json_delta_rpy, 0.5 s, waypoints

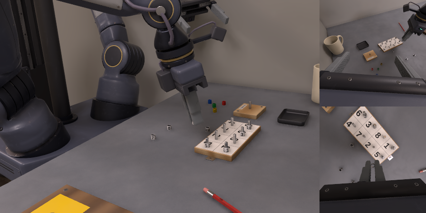R 503 -32 69, 14 21 -97, 84 -54 0, 9. L 358 239 215, 81 -34 -47, -43 -90 -10, 110. Camera 858 -542 318, -62 71 -34, 76 64 -6

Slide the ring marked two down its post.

{"right": {"position": {"x": 29.0, "y": 35.0, "z": -15.7}, "rotation": {"roll": 0.0, "pitch": -0.1, "yaw": 3.8}, "grip": 0.06}, "left": {"position": {"x": 0.3, "y": 0.1, "z": -0.1}, "rotation": {"roll": 0.0, "pitch": -0.1, "yaw": -0.1}}}
